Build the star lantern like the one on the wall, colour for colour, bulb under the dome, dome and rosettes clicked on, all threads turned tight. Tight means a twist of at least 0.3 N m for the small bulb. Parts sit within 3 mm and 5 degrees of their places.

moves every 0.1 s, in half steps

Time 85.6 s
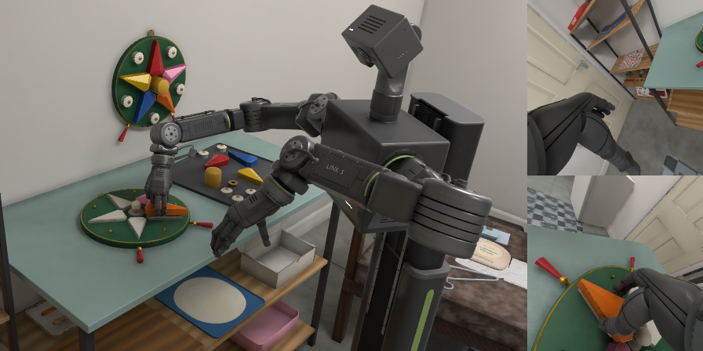C526 R452691583502599513495513401035t513514605i520560605m505564605r491535548l482534543e511638641 L506638467500600500595500530081t513510603i518411604m503410605r489410602l476412586e576585414

R504524500
R502522500
hold
R502506500
hold
hold
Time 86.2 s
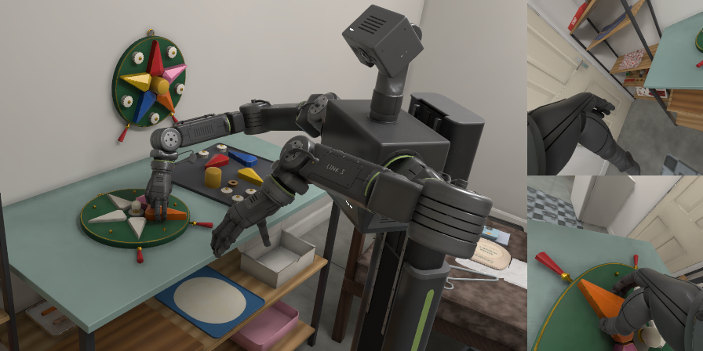C526 R452695583502599513495513401036t513513605i520560605m505564605r491535548l482534543e511639641 L506638467500600500595500530081t513510603i518411604m503410605r489410602l476412586e576585414

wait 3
Rt501508499i500497499m500497499
Rt500499500i500499500m500499500
R502500500500498500500i500501500m500501500
R502498500t500499500i500502500m500502500
R502482500t500499500i500503500m500503500
R504460504500504500500t500498500i500503500m500503500
R514438524500522500500t500493500i500510500m500507500r500500502l500499502
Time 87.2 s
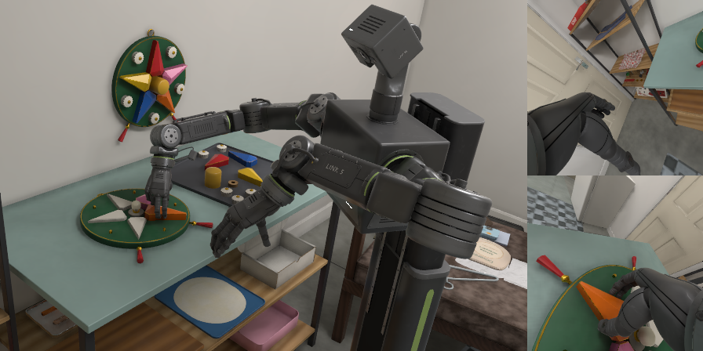C526 R452691584502599513494513401042t513510605i520563605m505567605r491535548l482534543e511639641 L506638467500600500595500530081t513510603i518411604m503410605r489410602l476412586e576585414

R525428549498546502500t500495500m500505500r500501504l500499504
R538440576498570502500t500497500r500499505l500499504
R546460595496588502500r500500502
R549480606496598502500r500500502
R551490608496602502500r500500502l500500501
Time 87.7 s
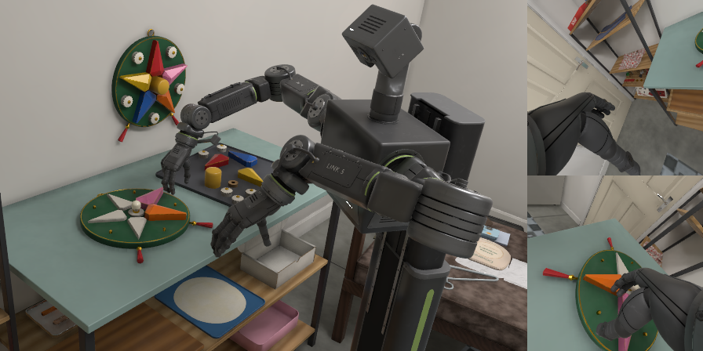C526 R461681603507599508438511422053t513506605i520572605m505572605r492534553l482533548e527615656 L506638467500600500595500530081t513510603i518411604m503410605r489410602l476412586e576585414

R551496608498602502500e575362514
R553496608498602502500r500500502l500500501e568386501
R553496608498602504500l501500501e568418499
R555496608498602504500r500500501l501500501
R553498608500602504500
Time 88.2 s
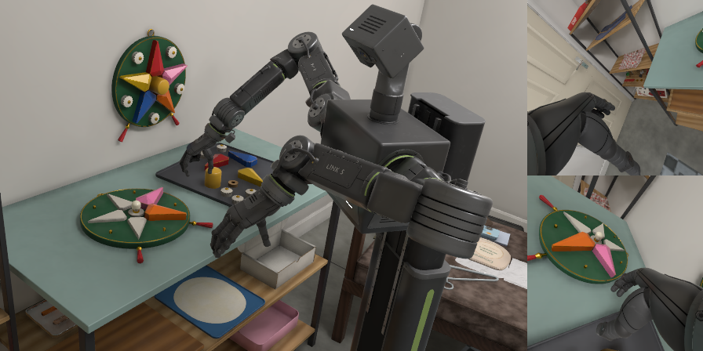C526 R472681627508600500401508488053t513506605i520572605m505572605r492534555l482533549e544591658 L506638467500600500595500530081t513510603i518411604m503410605r489410602l476412586e576585414

R551498608500604504500l500500501
R551500608502604504500
R551500608504604504500
R551500608504604502500
R551498610504604502500
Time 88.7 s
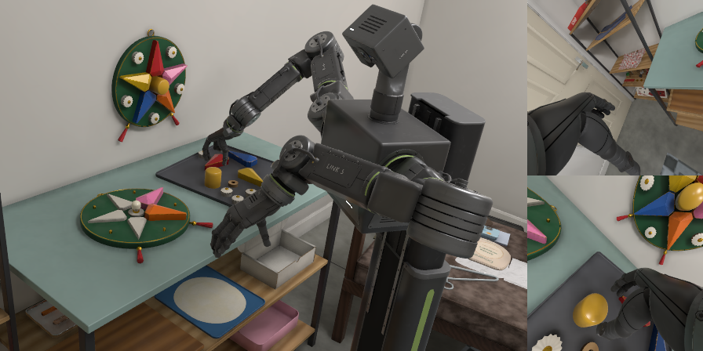C526 R483681651503600495422505562053t513506605i520572605m505572605r492534555l482533550e556589658 L506638467500600500595500530081t513510603i518411604m503410605r489410602l476412586e575585414

R553498610504604500500
R553498608506604501500
R553500608506604499500
R551500608506604499500
R551502608504604498500
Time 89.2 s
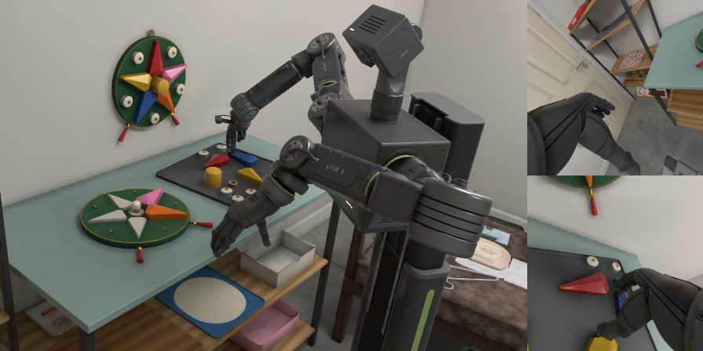C526 R494681676499600497490503599053t513506605i520572605m505572605r492534555l482533550e558590659 L506638467500600500595500530081t513510603i518411604m503410605r489410602l476412586e575585414

R551506606504604498500
R548516598504598496500e457518504
R543526585502586496500e443518502
R530538557502560496500e443524502
R517544532502534498500
